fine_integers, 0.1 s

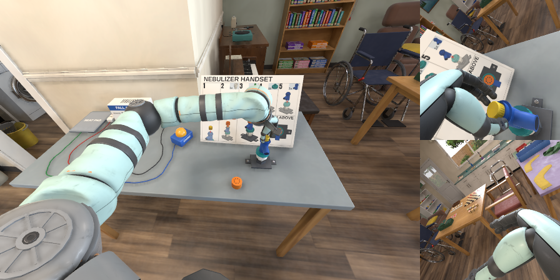R 385 -387 410, 93 27 -23, 21 -94 -28, 81, tips 13 -10 103, 18 89 104, 3 90 105. L 591 101 142, 2 0 -100, -97 26 -2, 32, tips 13 -17 104, 18 -62 106, 3 -61 105. Base. Head 30 36. Camera 134 43 533, 61 40 -68, 50 -86 -7
38492,-38676,40981,-22206,21,-16875,8060,1259,-1033,10330,1784,8898,10428,338,8962,10528,59057,10131,14165,-19060,24781,-162,3178,1254,-1707,10411,1844,-6168,10560,286,-6121,10487,0,0,0,5260,6365

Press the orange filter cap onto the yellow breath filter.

38511,-38670,40963,-22208,11,-16885,8060,1258,-1031,10331,1784,8896,10429,337,8960,10529,59074,10134,14168,-19063,24781,-161,4802,1255,-919,10403,1743,-7001,10552,287,-6976,10480,-6,-2,-3,5253,6365
